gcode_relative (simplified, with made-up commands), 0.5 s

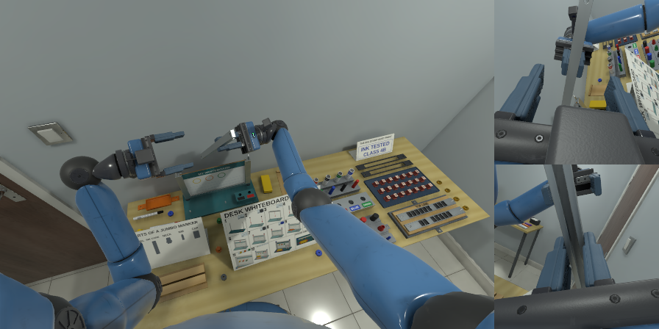R 566 80 522, -48 86 19, 76 29 59, 20. L 488 168 580, 47 -86 -19, -76 -29 -58, 75. Base. Head 0 52. Camera 111 -1 997, 62 0 -79, 0 -100 0

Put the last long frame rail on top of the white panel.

T1 G91 G1 X0.1 Y-0.2 Z0.3 A-0.1 B0.2 C0.0 S9.8
T2 G91 G1 X0.3 Y-0.3 Z0.1
M100 (base) 10.0 -5.1 -1.1
